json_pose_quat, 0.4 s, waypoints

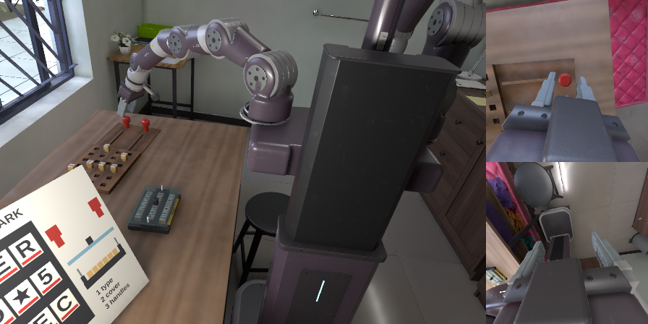R 307 -167 279, 0 0 -100, 0 -100 0, 94. L 422 711 79, 13 38 -92, 94 -33 0, 44. Base. Camera -739 223 661, 84 1 -54, 8 -99 10
{"right": {"position": [0.307, -0.167, 0.279], "rotation": [0.000, 1.000, 0.000, -0.001], "gripper": 0.094}, "left": {"position": [0.422, 0.711, 0.079], "rotation": [0.118, -0.799, -0.566, -0.168], "gripper": 0.044}, "base": [0.000, 0.000, 0.000]}

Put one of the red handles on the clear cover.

{"right": {"rotation": [0.001, 1.000, 0.000, 0.000]}, "left": {"position": [0.422, 0.713, 0.044], "rotation": [0.117, -0.800, -0.562, -0.175]}}
